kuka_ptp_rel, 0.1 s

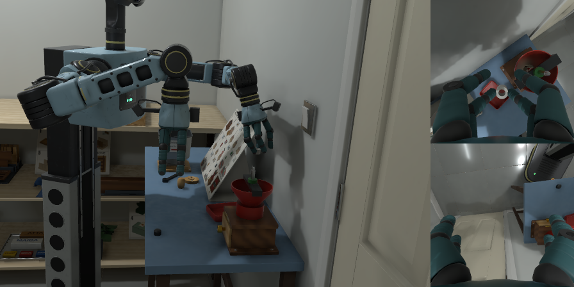R joints 63 80 -42 100 -91 112 90, 418 -445 336, 0 0 -100, -30 95 0, 112, tips 19 -79 123, 19 79 123, -19 79 123, -19 -79 123. L joints 87 16 -82 87 -111 87 -33, 546 -5 271, 34 -6 -94, -21 -98 -1, 37, tips 19 27 131, 19 -26 131, -19 -17 130, -19 16 130. Torso joints 766. Base. Camera 748 -1377 653, -24 93 -27, 96 26 6

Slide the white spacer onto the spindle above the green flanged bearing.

R: PTP_REL {A1 0.00, A2 0.05, A3 0.02, A4 0.10, A5 0.05, A6 0.00, A7 0.06}
L: PTP_REL {A1 0.20, A2 -1.14, A3 0.04, A4 -1.05, A5 0.14, A6 -0.10, A7 -0.64}
L: GRIP(37.2)
